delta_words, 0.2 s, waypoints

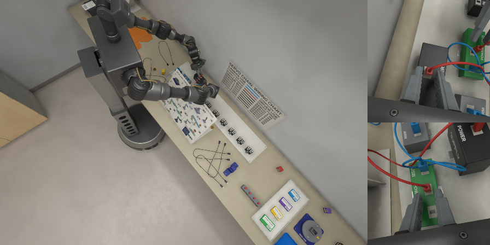R 223 1436 779, -37 80 47, 78 -1 63, 21. L 232 1409 926, 37 81 -46, -78 0 -63, 21. Base. Camera 2284, 6 94 32, 100 -6 0

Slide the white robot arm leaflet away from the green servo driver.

R right 11 up 87 near 24 tipaway 0 L left 10 up 33 away 12 tipaway 0 B500500499
